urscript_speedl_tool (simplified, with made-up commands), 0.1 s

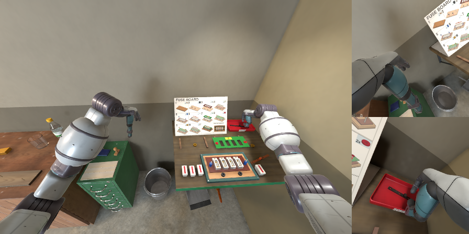R 552 617 726, 2 100 7, 16 -7 98, 9, tips 24 37 133, 26 80 135, 8 54 93. L -251 474 530, 0 100 0, -8 0 -100, 119, tips 21 13 152, 30 -130 154, 6 -130 154. Base. Camera 683, 0 61 80, 100 0 0

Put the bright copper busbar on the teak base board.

right: speedl(in_tool([-0.027, -0.219, -0.009, 0.02, -0.03, -0.35]), a=5)
right: rq_move(235)
right: set_thumb([0.000, 0.000, 0.000])
right: set_index([0.000, 0.000, 0.000])
right: set_middle([0.000, 0.000, 0.000])
left: speedl(in_tool([0.000, 0.000, 0.000, 0.00, 0.00, 0.00]), a=5)
left: rq_move(0)
left: set_thumb([0.000, 0.000, 0.000])
left: set_index([0.000, 0.000, 0.000])
left: set_middle([0.000, 0.000, 0.000])
set_base([0.000, 0.000, 0.00])
